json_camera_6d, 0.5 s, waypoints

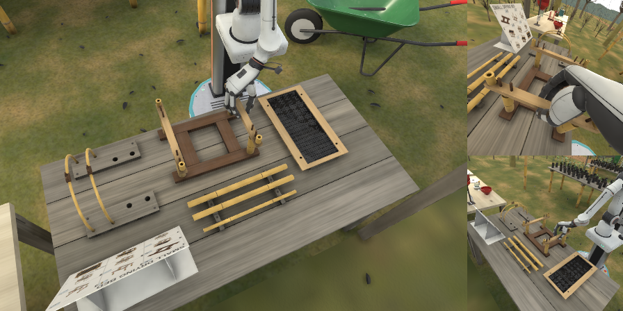R 36 -189 1272, 7 73 68, -93 30 -23, 24, tips 21 42 176, 33 88 178, 9 88 178, -14 61 79, -31 60 72. Base. Camera 1189, 6 -49 -87
{"arm": {"position": [0.036, -0.189, 1.272], "rotation": [0.371, 0.618, -0.693, -0.926, 0.300, -0.228], "gripper": 0.024, "thumb": [0.021, 0.042, 0.176], "index": [0.033, 0.088, 0.178], "middle": [0.009, 0.088, 0.178], "ring": [-0.014, 0.061, 0.079], "little": [-0.031, 0.060, 0.072]}, "base": [0.000, 0.000, 0.000]}

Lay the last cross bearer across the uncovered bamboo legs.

{"arm": {"position": [0.035, -0.183, 1.283], "rotation": [0.379, 0.615, -0.692, -0.923, 0.307, -0.232], "gripper": 0.009, "thumb": [0.025, 0.069, 0.168], "index": [0.031, 0.073, 0.173], "middle": [0.008, 0.077, 0.173], "ring": [-0.014, 0.062, 0.079], "little": [-0.030, 0.059, 0.073]}, "base": [0.000, 0.000, 0.000]}
